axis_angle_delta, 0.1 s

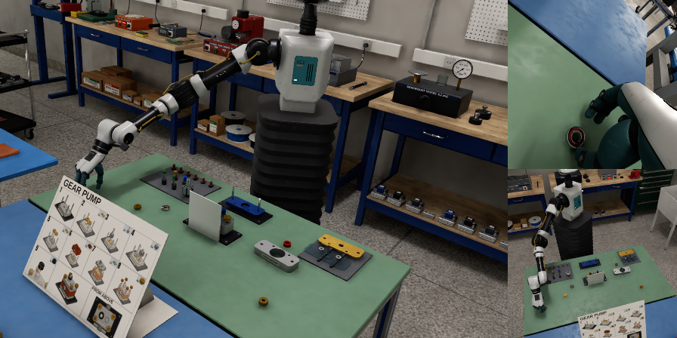R 333 -750 42, 0 0 -100, 79 -61 0, 41, tips 15 19 124, 24 75 125, 6 75 125, -10 40 66, -22 39 60. Base. Camera 1885 -235 905, -90 4 -43, 0 100 9

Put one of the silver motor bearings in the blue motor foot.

position: -0.1 0.4 -0.9; gripper: 4.1; thumb: 0.0 0.0 0.0; index: 0.0 0.0 0.0; middle: 0.0 0.0 0.0; ring: 0.0 0.0 0.0; little: 0.0 0.0 0.0
base: 0.0 0.0 0.0
